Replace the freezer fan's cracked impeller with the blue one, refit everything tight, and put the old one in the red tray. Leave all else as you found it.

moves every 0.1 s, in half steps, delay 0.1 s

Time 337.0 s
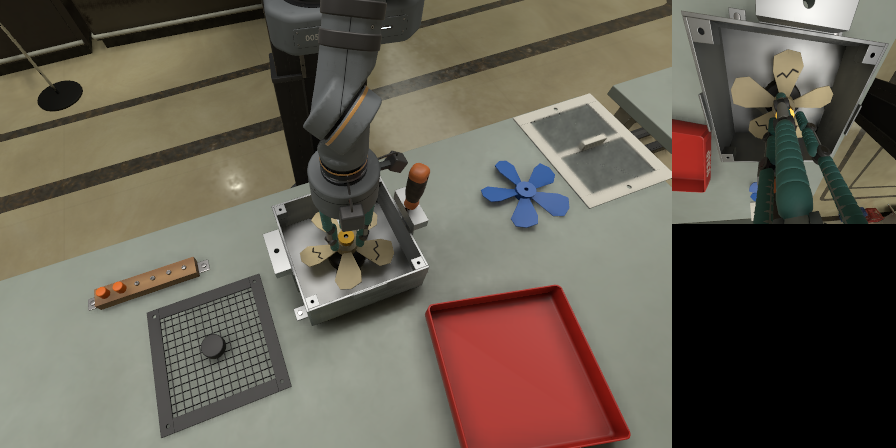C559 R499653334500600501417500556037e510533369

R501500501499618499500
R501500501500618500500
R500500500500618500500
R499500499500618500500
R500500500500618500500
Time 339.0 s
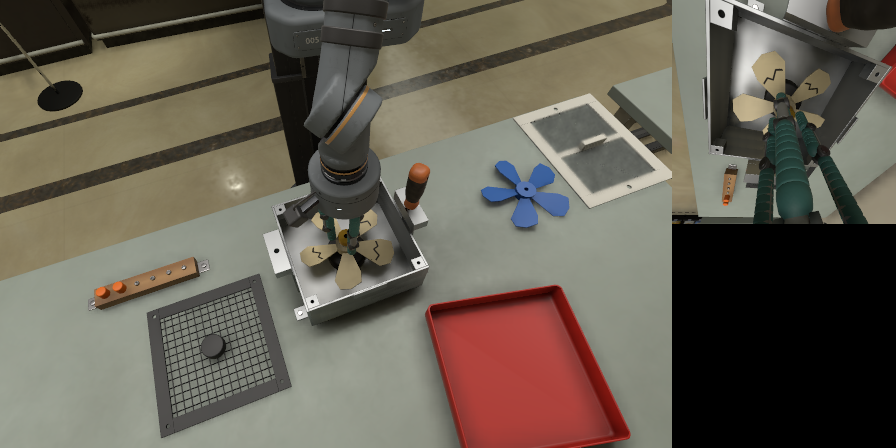C559 R499653334500600500598500482034e511536373

hold
hold
R499500501500492500500
R499500501500450500500
R499500501500406500496
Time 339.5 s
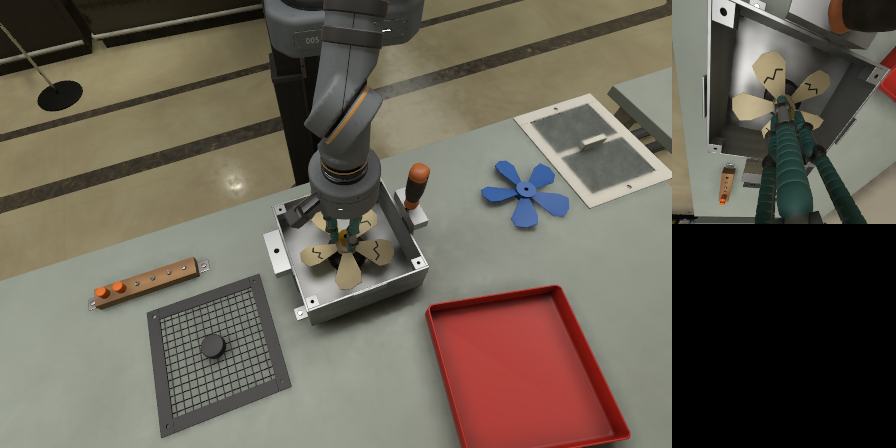C559 R499653334500600500600500497027e511536373

R499500501500386500500e499498501
R499500501500382500500
R499500501500380500500
R500500500500380500500
R500500500500382500500
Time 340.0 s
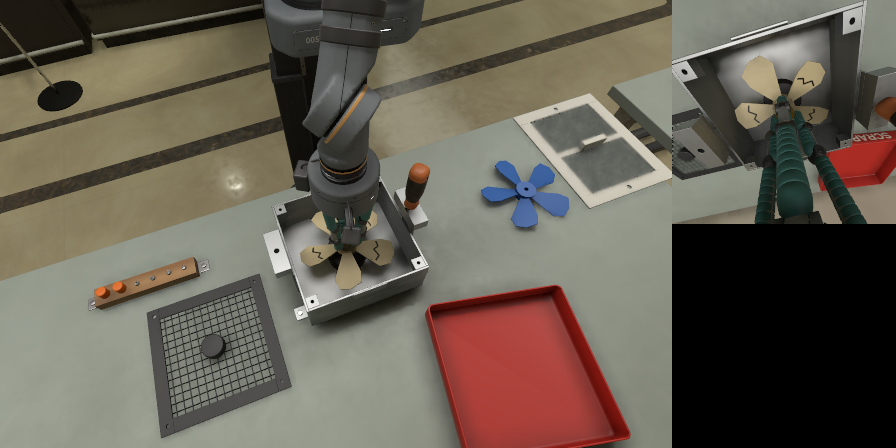C559 R499653334500600500550500587027e510535372

R500500500500382500500e499500499
R500500500500382500500
R500500500500382500500
R500500500500382500500
R501500501500380500500
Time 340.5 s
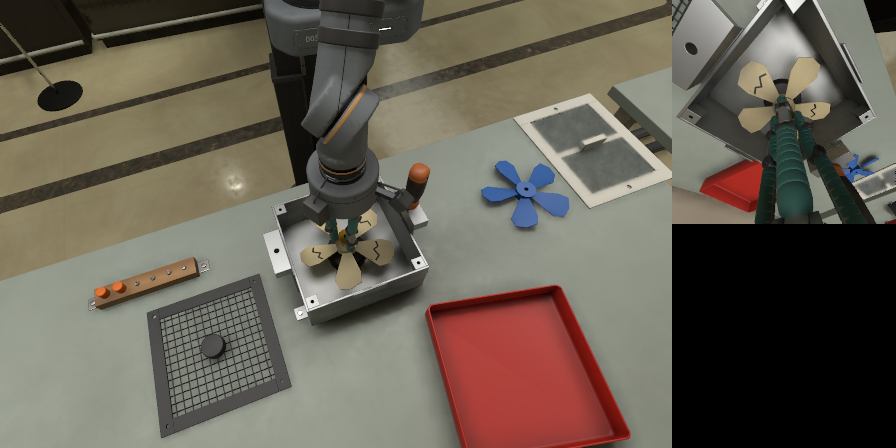C559 R499653334500600500446500584027e510534371

R501500501500380500500
R501500501500382500500e503498497
R501500501500382500500
R501500501500382500500
R501500501500382500500
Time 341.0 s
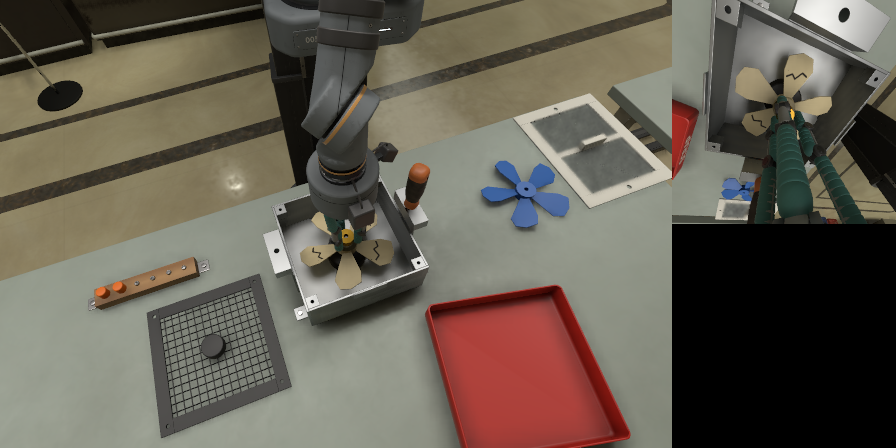C559 R499653334500600500400500490027e510533370

R500500503500382500500e501498501
R500500503499380501500
R500500503499380501500
R500500503501382501500
R500500503501382501500
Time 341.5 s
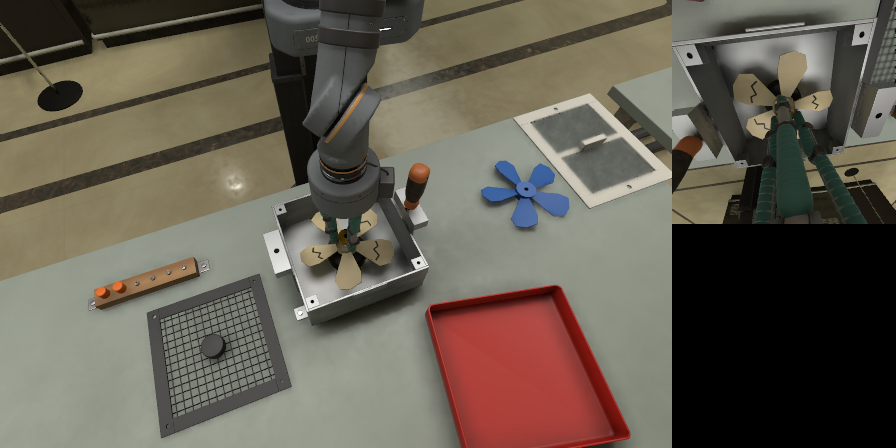C559 R499653334500600500463500407027e509532369

R500500503501382501500
R500500503501382501500
R500500503501382501500e501496499
R500500503500388500500
R500500503500430500500
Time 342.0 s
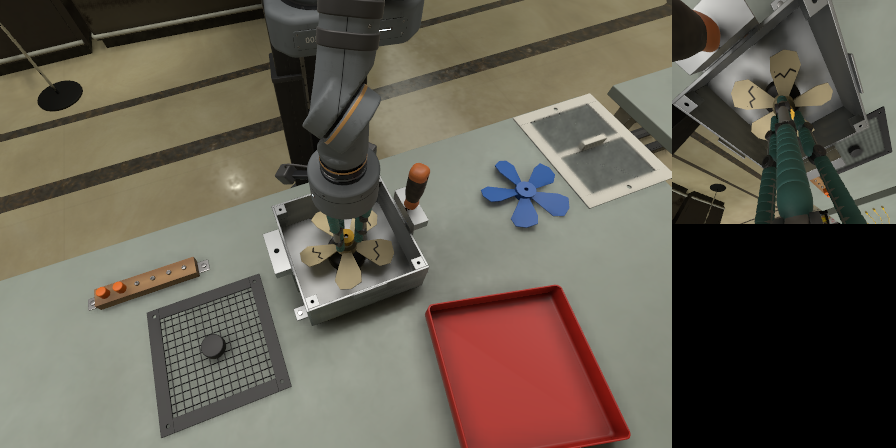C559 R499653334500600500564499423027e509531367

R499500501501474501500
hold
hold
R499500501500550500510
R499500501500598500500
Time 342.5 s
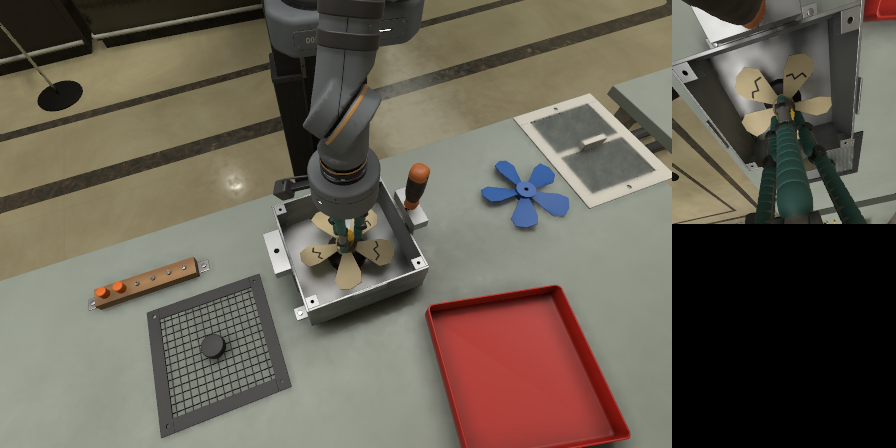C559 R499653334500600500563500422027e509531367

R499500501500618500500
R500500503500620500500e504506510
R500500503500620500500
R499500501500620500500
R499500499500618500500
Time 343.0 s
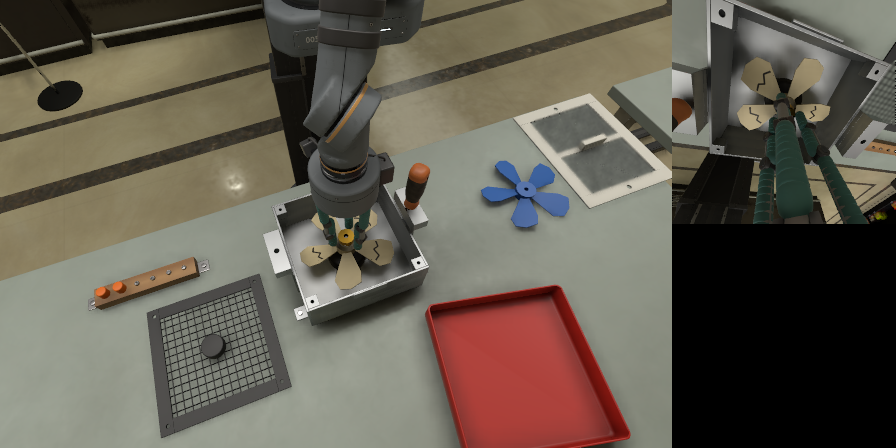C559 R499653334500600500460500408037e509532369

R499500499500618500500e504506510
R500500500500618500500
R501500501500620500500
R500500500500620500500
R500500497500618500500
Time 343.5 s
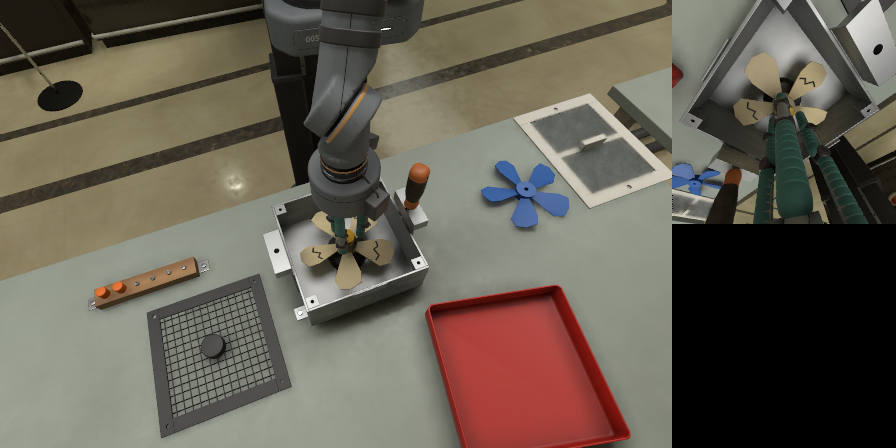C559 R499653334500600500400500494037e510533370

R500500500500618500500
R500500500500618500500
R500500500500618500500
R500500500500618500500
R500500500500618500500
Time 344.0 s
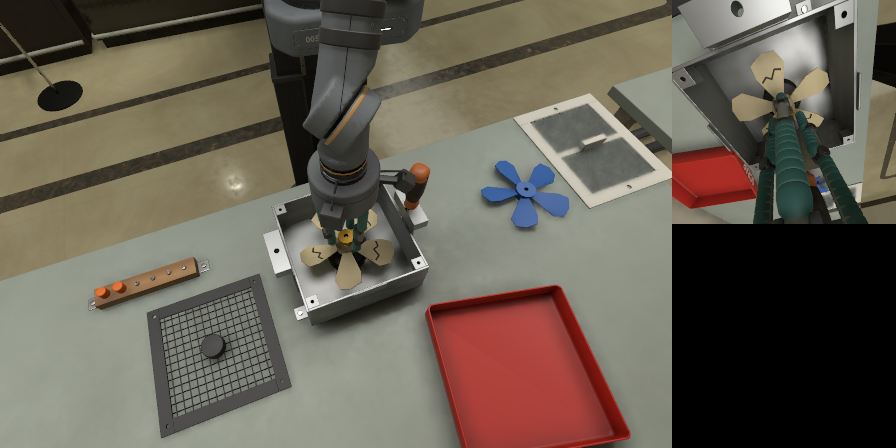C559 R499653334500600501449499586037e510534370

R500500500499618501500e502510516
R500500500499618501500
R501498501500618500500
R500500500500618500500
R499500499500618500500
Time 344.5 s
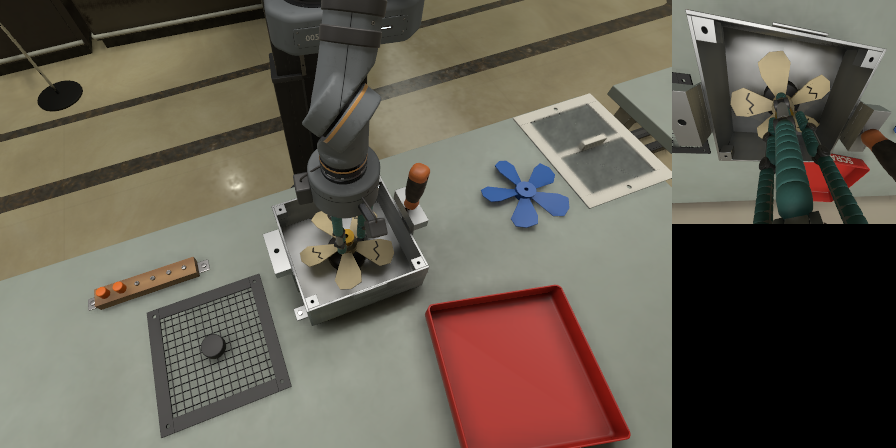C559 R499653334500600500553499585037e510535372

R500500500500618500500
R500500500499618501500e503508508
R500500500499618501500
R500500500500610500500
R500500500500570500500
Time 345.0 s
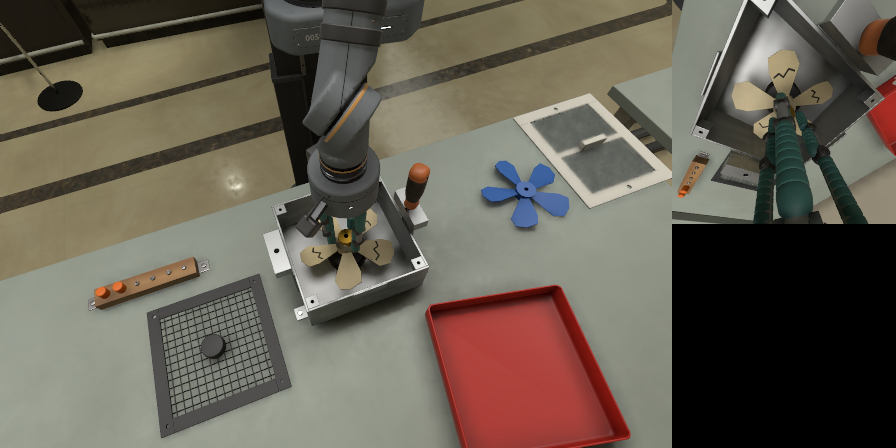C559 R499653334500600500600500494037e511536374

R500500500500526500500
hold
R500500500
R500500500500498500483
hold
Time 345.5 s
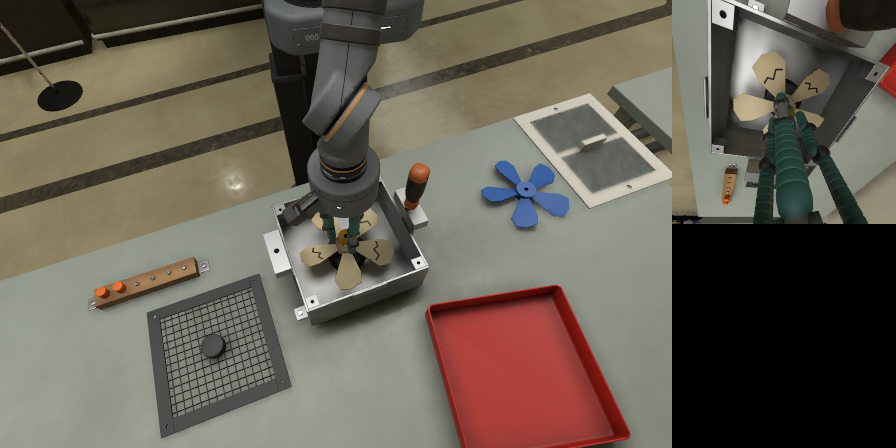C559 R499653334500600500598500483037e511536374

hold
hold
hold
hold
hold
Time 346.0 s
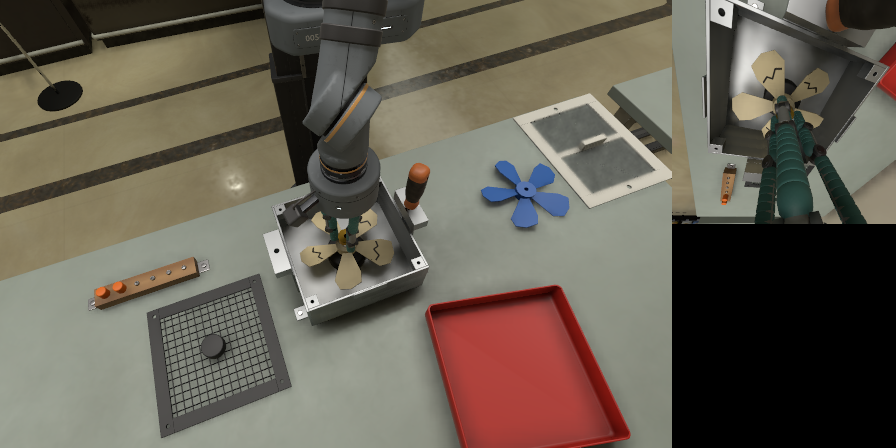C559 R499653334500600499599500483027e511536374

R500500503501500499490
R500500503500494500500
R500500503501452501500
R500500503501408501500
R500500503500386500500e499500501
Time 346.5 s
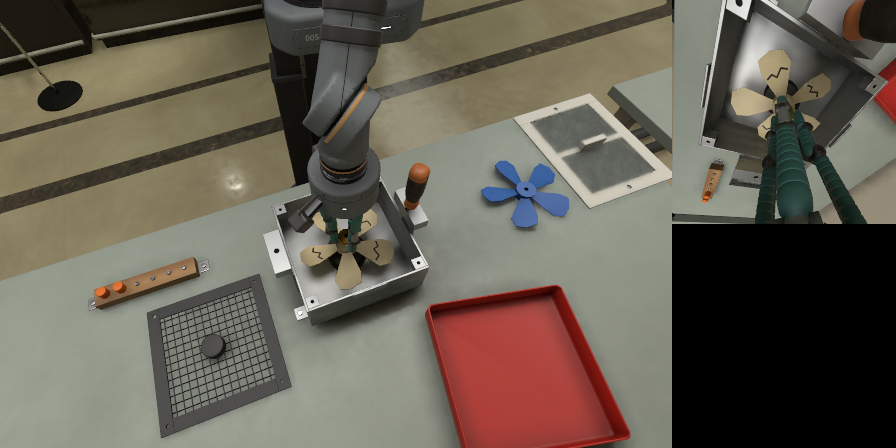C559 R499653334500600499599500516027e511536373

R500500503501380501500
R500500503501380501500
R499500501501380501500
R499500501501380501500
R499500501501382501500
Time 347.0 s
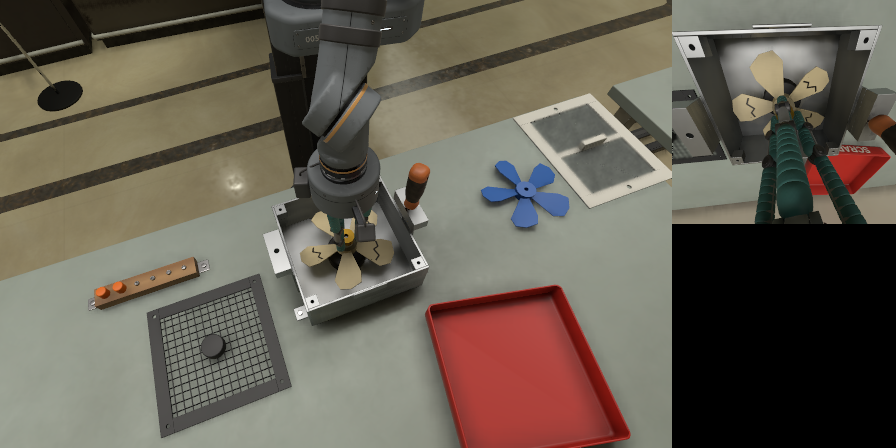C559 R499653334500600500530500595027e510535372

R499500501500382500500e499500499
R499500501500382500500
R499500501500380503500
R499500501499380501500
R499500501500382500500
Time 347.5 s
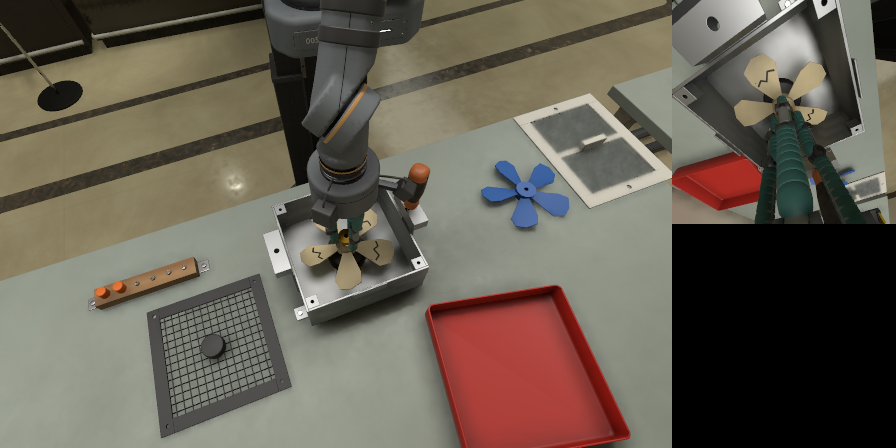C559 R499652334500600500429500570027e510534371

R500500500501382501500
R500500500500382500500e503498497
R500500500500382500500
R500500500499380501500
R500500500500380500500
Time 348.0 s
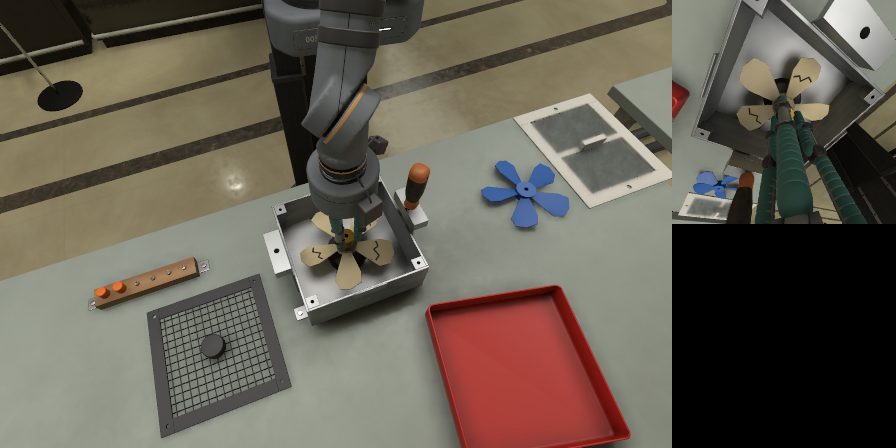C559 R499652334500600500405500469027e510533370

R501500501500382500500
R501500501499382501500e503500500
R500500500500382500500
R501500501500382500500
R501500501500382500500
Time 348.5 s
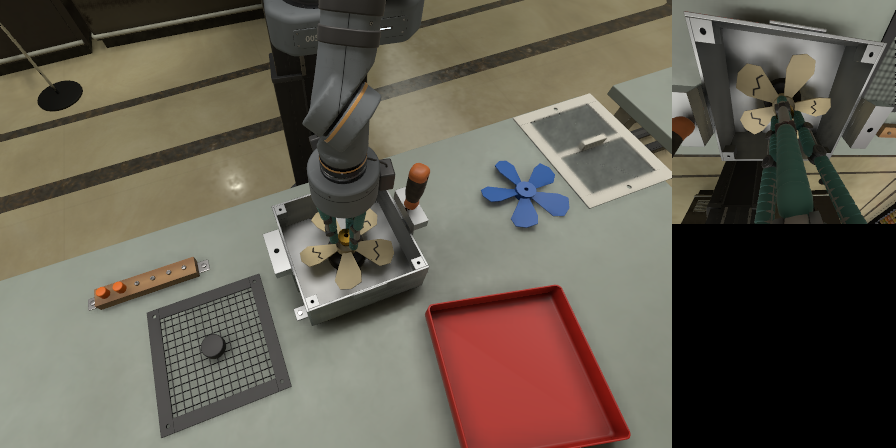C559 R499652334500600500484500401027e509531368

R501500501501382501500
R500500503501382501500e500496497
R500500503500388500500
R500500503500430500500
R500500503500474500500
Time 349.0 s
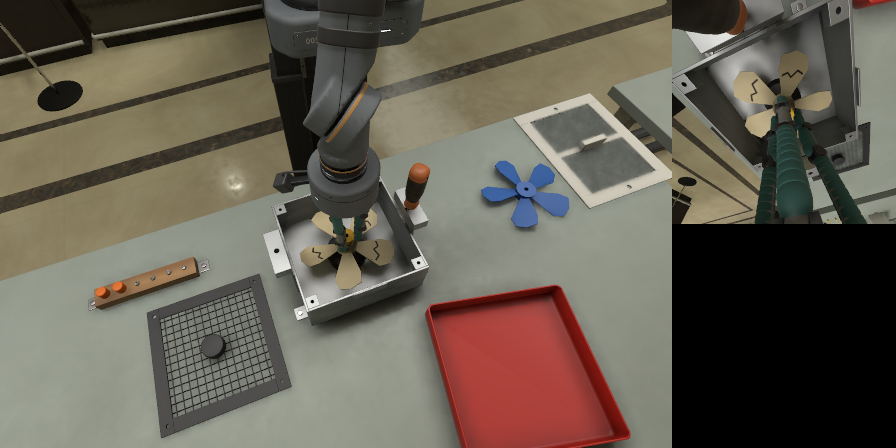C559 R499652334500600499572500430027e509530367

hold
hold
R500496503
R500492503
R500482503
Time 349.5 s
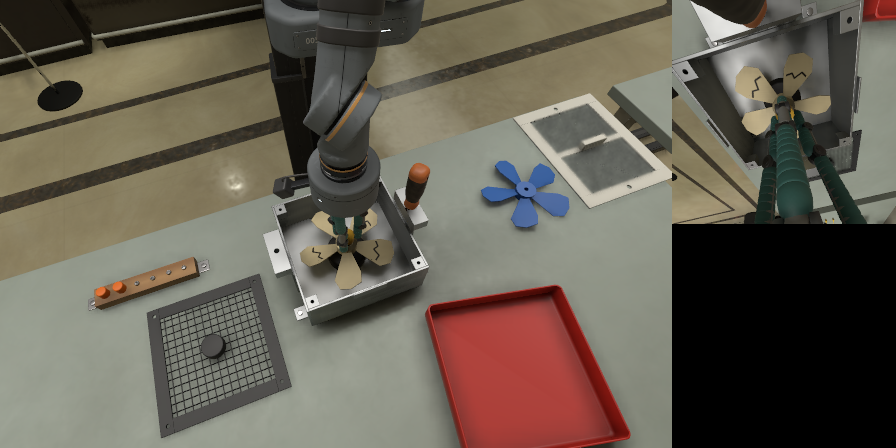C559 R499652334500600499573500432027e509530368

R500470500
R501450496
R503434489500502500500
R508428469500506500500
R514436445501510499500
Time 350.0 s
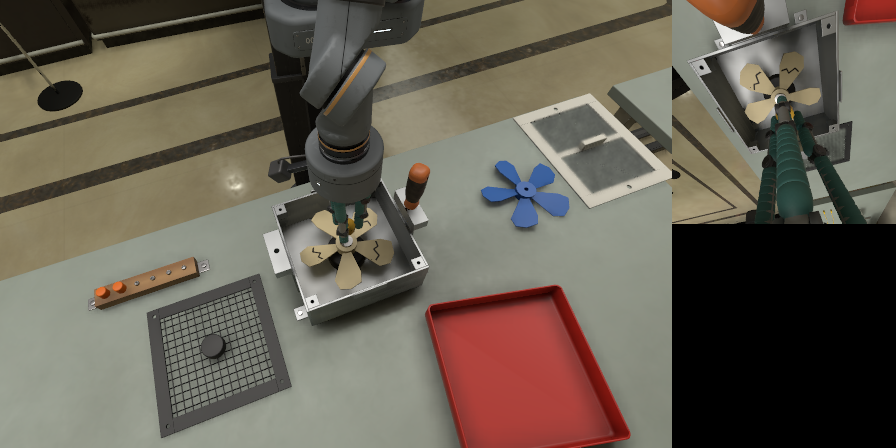C559 R500638331500600499572499430027e511522372

R522458416501514499500
R527480396500516500500
R530496388500518500500
R531502386499518499500
R531508389499518499500e505566425
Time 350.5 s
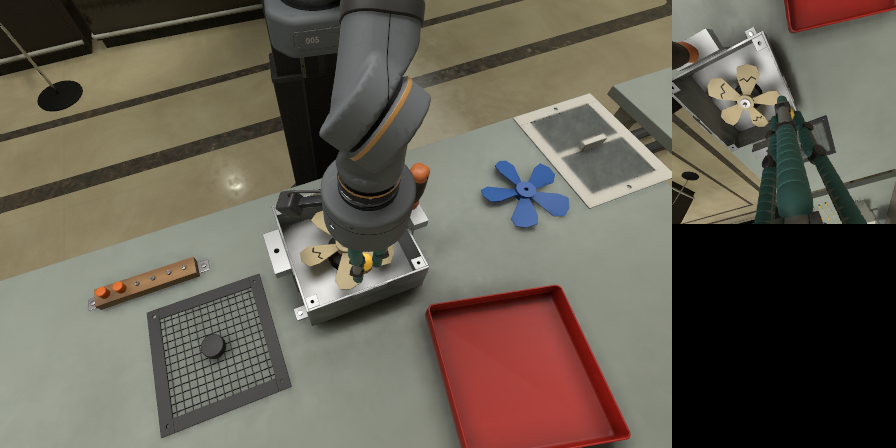C559 R507632305499600501561501420027e513530356

R529520395497518497500
R523546412496514499500
R517572430496510499500
R512594453496508499500
R506606470
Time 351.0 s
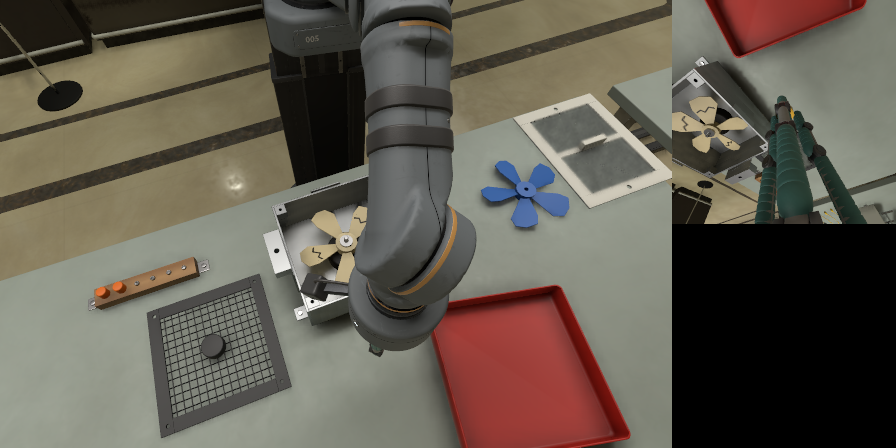C559 R512646284500600501551501414027e513551339

R505604483499502499500
R503592489499502499500e498572487
R501570493e500556492
R500550497e500540497
R500530500
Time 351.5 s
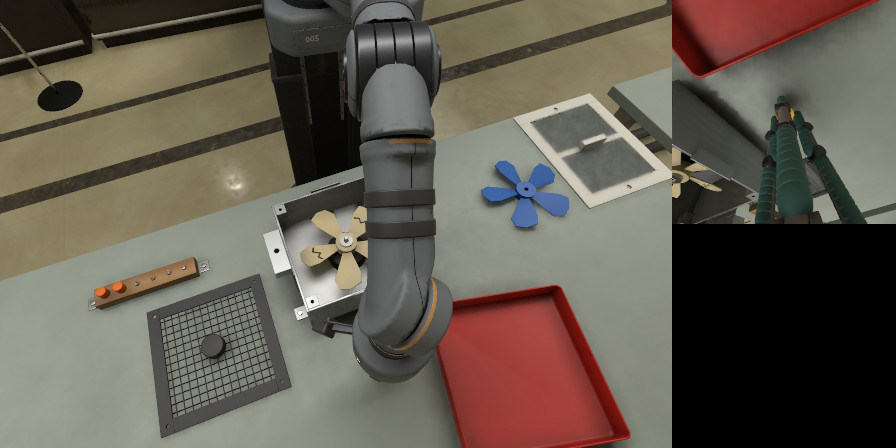C559 R513667282500600501550501413027e512568334

R500516500
R500506500
hold
hold
R500502500500500500513
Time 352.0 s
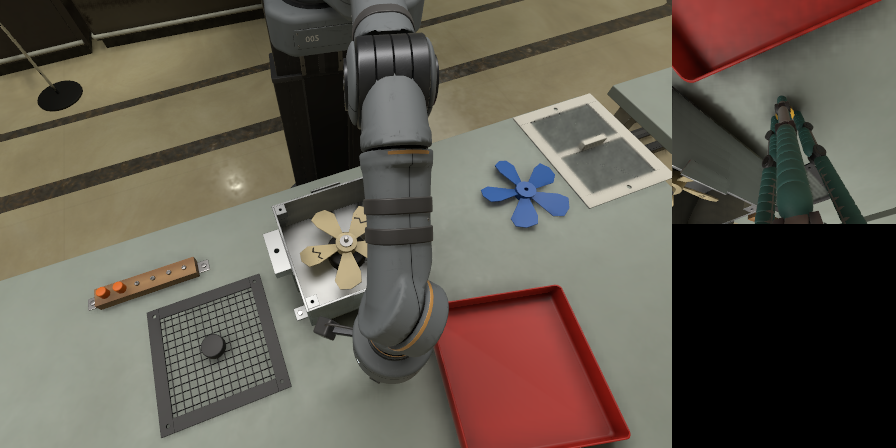C559 R513669282501600500550500413027e512570334

hold
hold
hold
hold
hold
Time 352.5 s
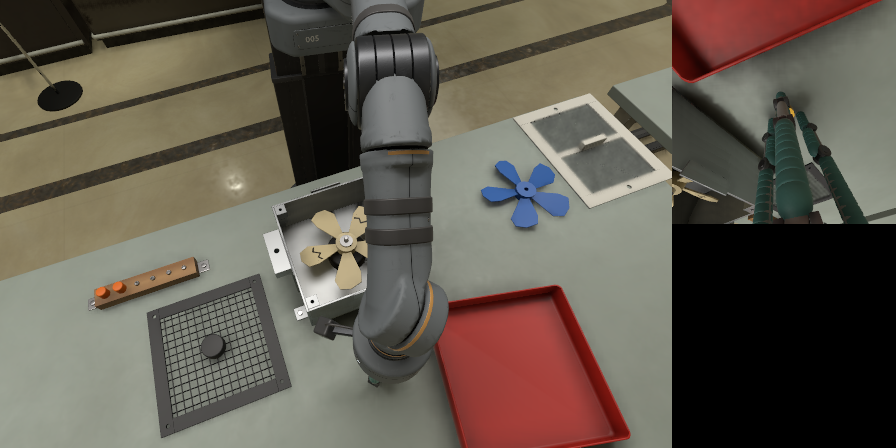C559 R513670282500600500549500413040e512570334

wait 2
R500486500500500500496
R499466501
R497434506
R496408513500502500500
R495390526500504500500
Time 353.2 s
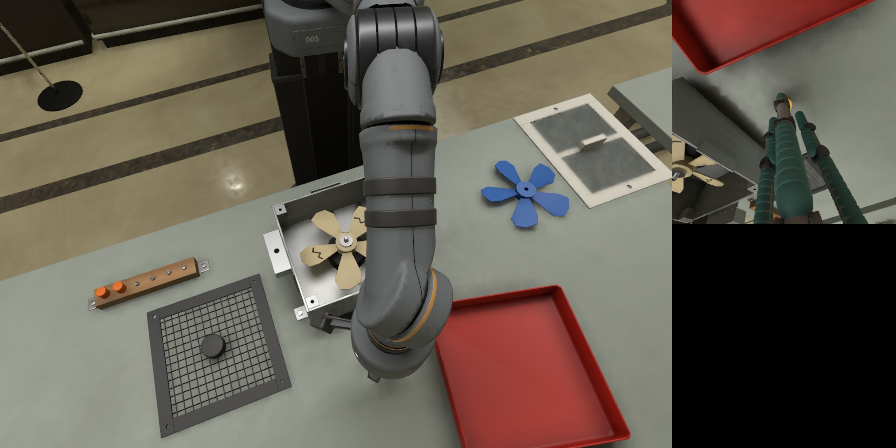C559 R513657283501600500549499413036e513559337

R491390538501504501500
R486404561503506500500
R478428584503508500500e503418569
R471458605503512500500
R470482618503512503500
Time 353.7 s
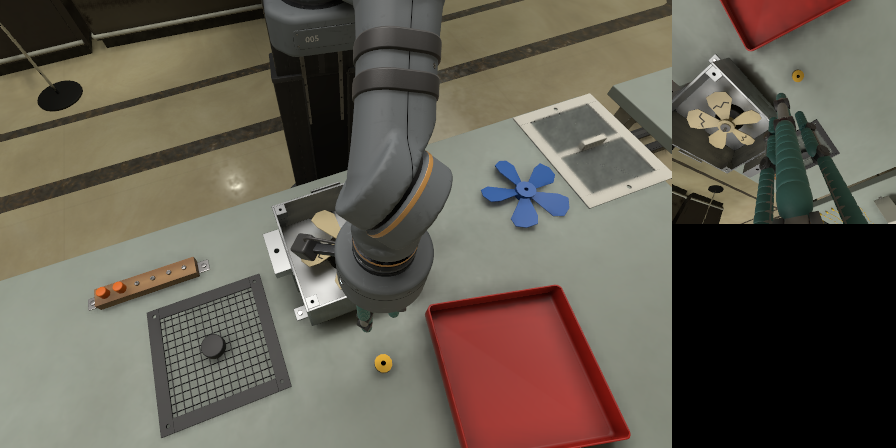C559 R508635301501600499543499410036e513535354

R467496624503512503500
R467504621503514500500
R470516610503512500500
R475530593504510501500
R483536561
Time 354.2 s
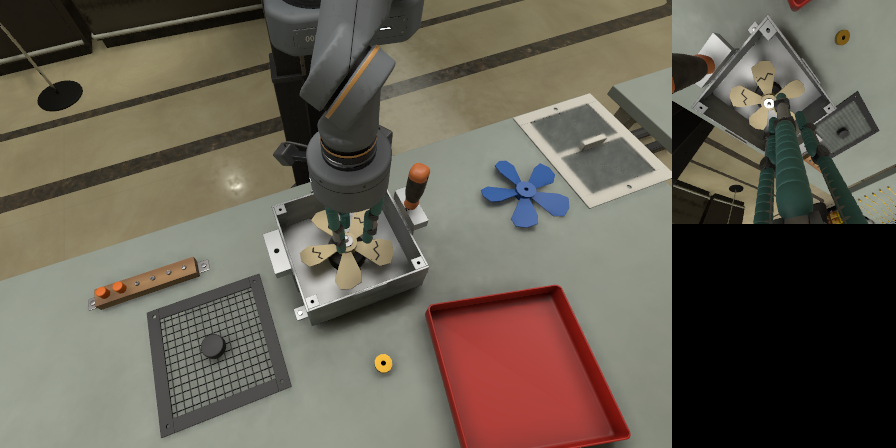C559 R500637330501600499533499406036e511524372

R492534531501504501500
R497520511501502501500
hold
R500500500
hold
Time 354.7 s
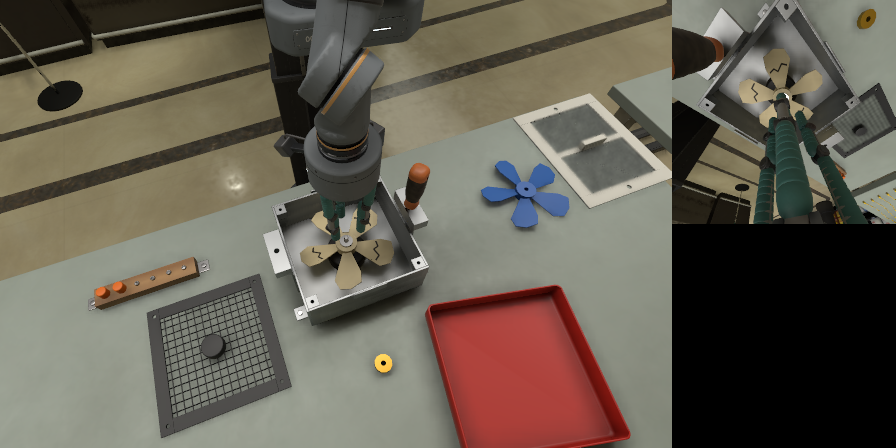C559 R499642334500600500532500405036e511525373

hold
hold
R500510500e501512501
R500522500
R500536500
R499544499
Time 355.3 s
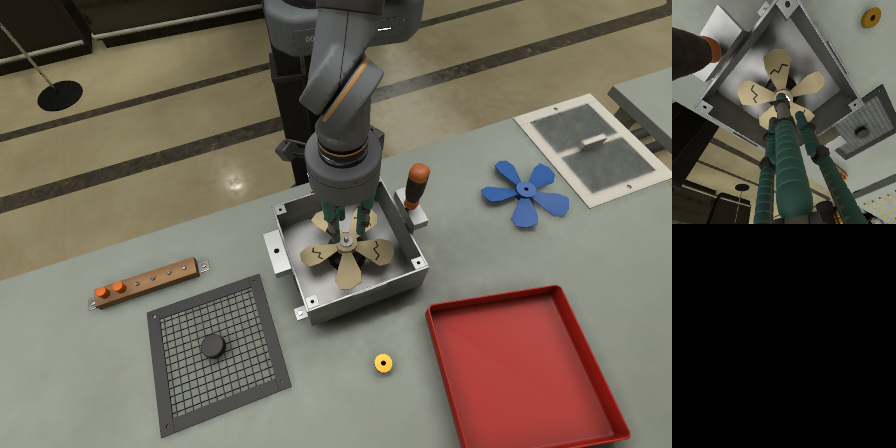C559 R499646334500600500532500405036e510528371

R499544499
R500536500
R500526500
R500516500
R500508500
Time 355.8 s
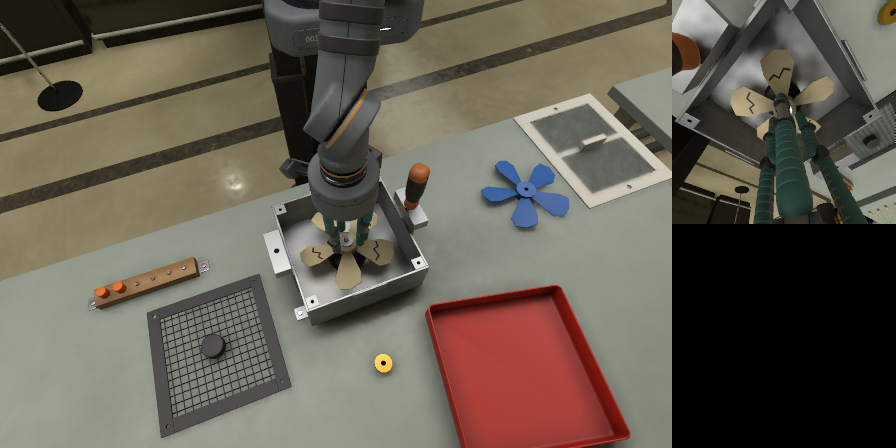C559 R499655334500600500532500405036e509534368

hold
R500500500
hold
R500500500500500500490
R500500500500500500490
R500500500500500500490
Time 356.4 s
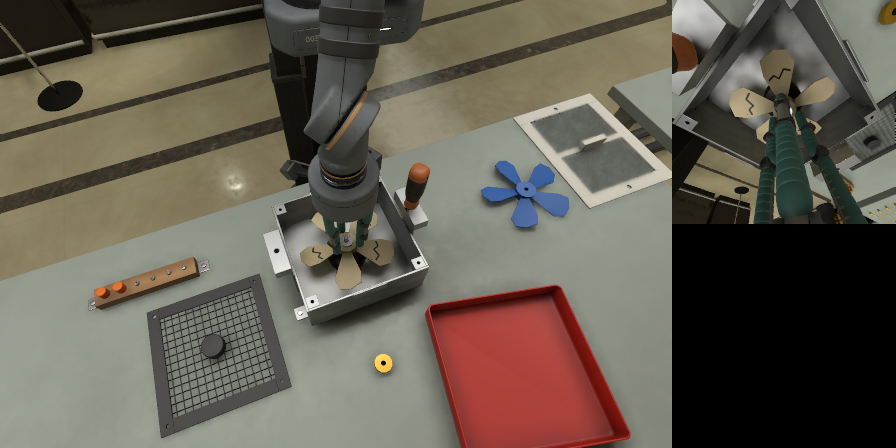C559 R499655334500600500532500405029e509534368

R500500500500500500479
hold
hold
hold
hold
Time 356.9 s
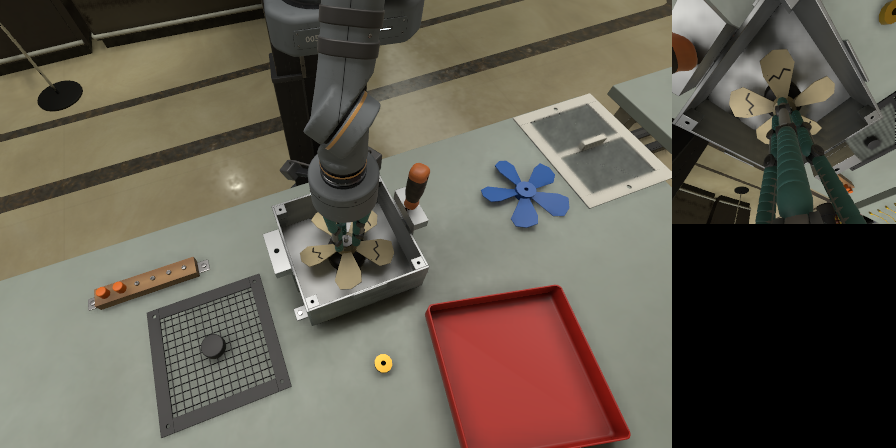C559 R499655334500600500532500405022e509534368

hold
hold
R500496500
R500492500
R500484500
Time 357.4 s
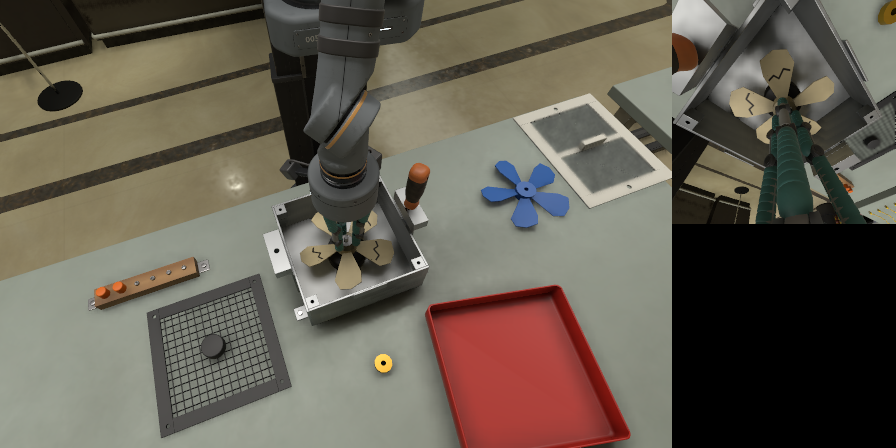C559 R499654334500600500532500405021e509533368

R500476500
R500458500
R500440497
R498424484500502500500
R496416469501504499500
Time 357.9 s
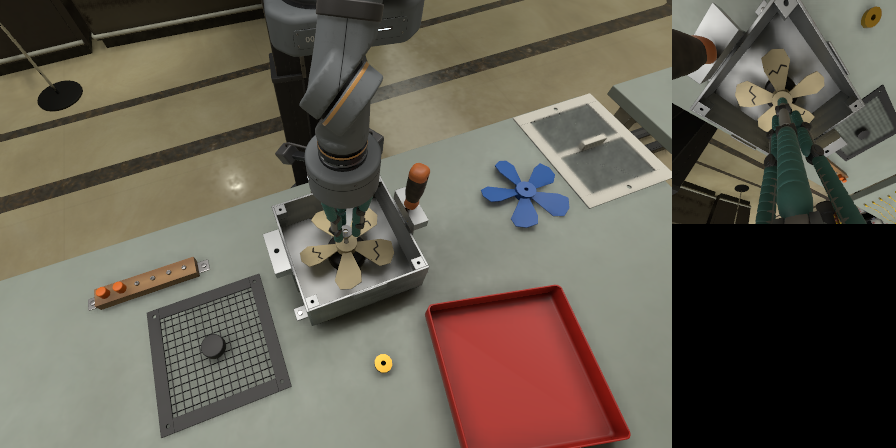C559 R499639332500600499531499405021e511525373

R493432438501506499500
R489456410501510499500
R488482391501514499500
R487496380500514500500e483552423
R487502377497514500500
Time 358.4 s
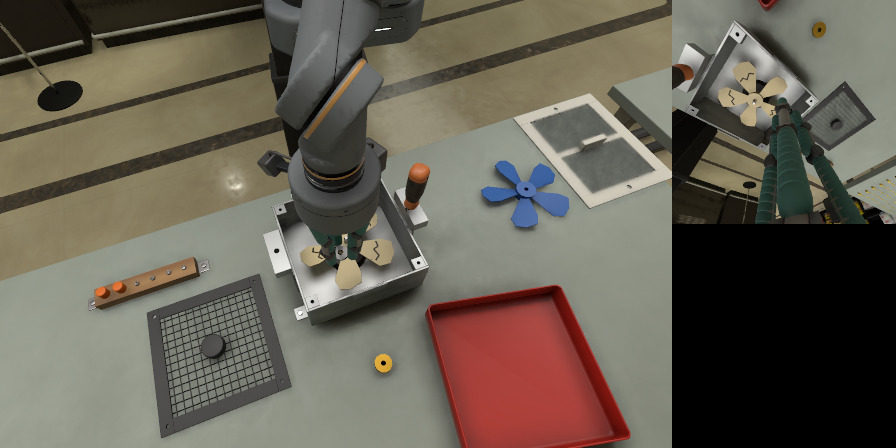C559 R496630310500600502522502402021e508529359

R487504380497514500500
R488516386497512500500
R488532397496512499500
R491560420496510499500
R495584448496506499500
